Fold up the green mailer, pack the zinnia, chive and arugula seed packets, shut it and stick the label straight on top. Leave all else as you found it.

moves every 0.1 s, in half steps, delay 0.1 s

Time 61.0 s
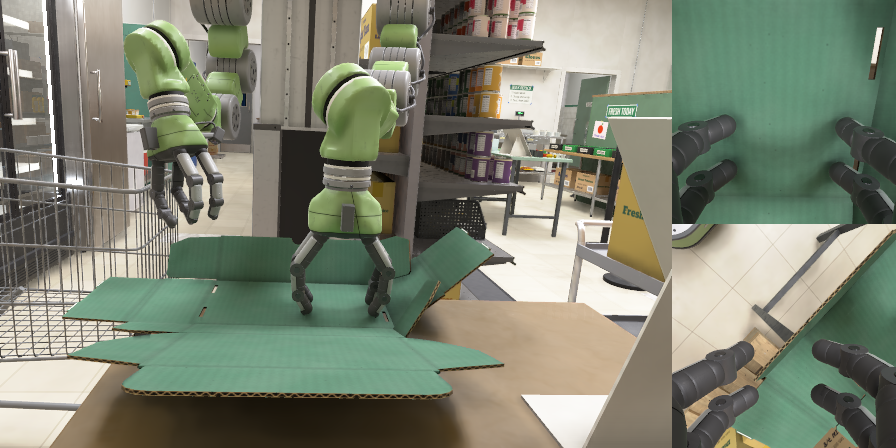C513 R447541433525595482575469441040t518472646i518528647m482528646r482472647e436504518 L505560401500600499600500506069t519544646i518458647m482457646r482543647e522492476

R507568487
R508566479
R504536469
R497500450
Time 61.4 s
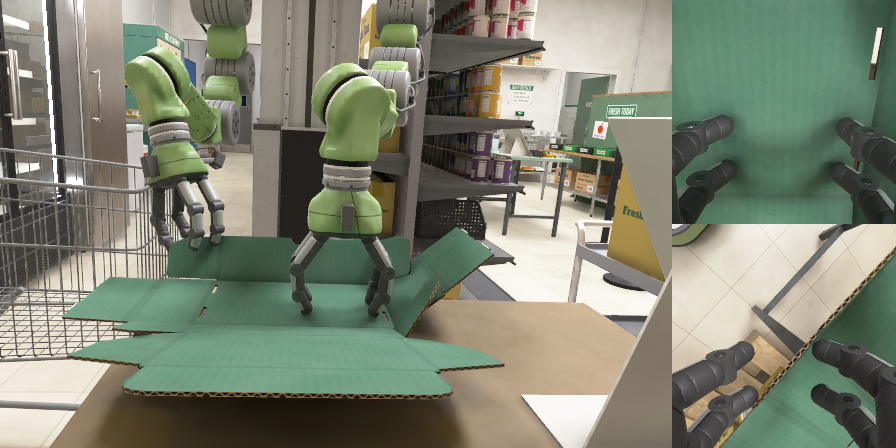C513 R448551430525595482575469441040t518472646i518528647m482528647r482472647e436508517 L505560401500600499600500506071t519544646i518456646m482457646r482543647e521492476

R495472433 Li500495501r500506500
R510458427
R534458432
R559464446
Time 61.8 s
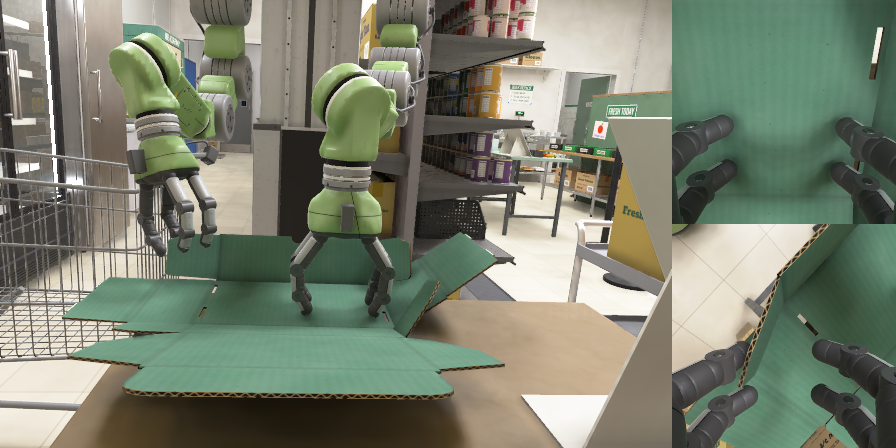C513 R450546415525595482575469441042t518470647i518528647m482528647r482472647e436503501 L505560401500600499600500506071t519544646i518456646m482457646r482544646e522492476

R576474467
R582490491t500502500
R574500502497500500500t500503500
R526498484489498494500 Li500496501r500505501
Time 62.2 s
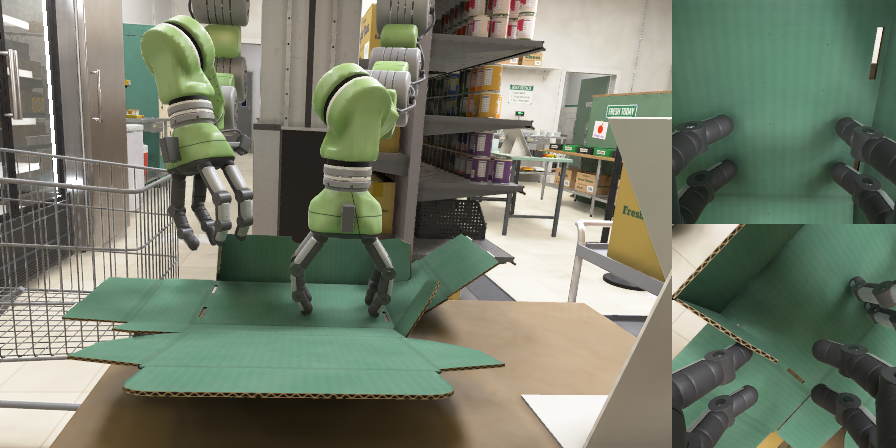C513 R464542411525595482575469441041t518471647i518528647m482528647r482472647e440501497 L505560401500600499600500506071t519544646i518456646m482457646r482544646e522492476

R472494453479494487500
R435494429474490481500 L503516506
R421498420469490479500
R417506421467490479500t500499500 Li500497501
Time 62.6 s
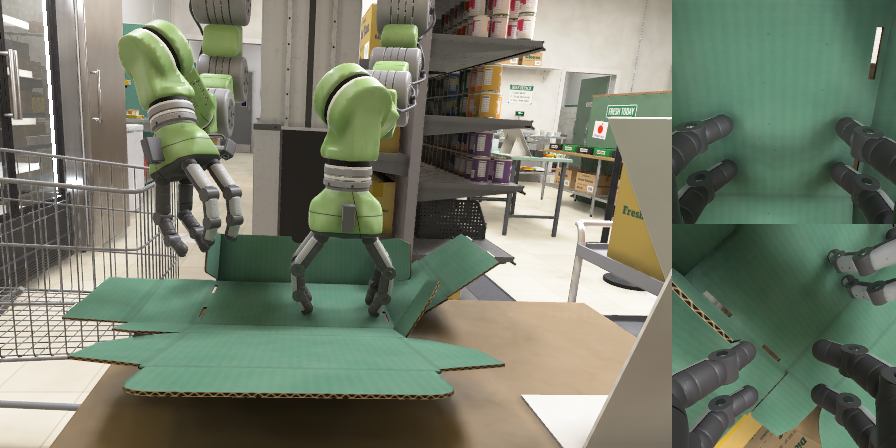C513 R456541398537587468573452452039t518473647i518528647m482528647r482472647e435503493 L505560401500600499600501506071t519544646i518456647m482457646r482543646e522492476

R420514424469490482500
R436520421480494488500
R456522413490498496500
R473530407
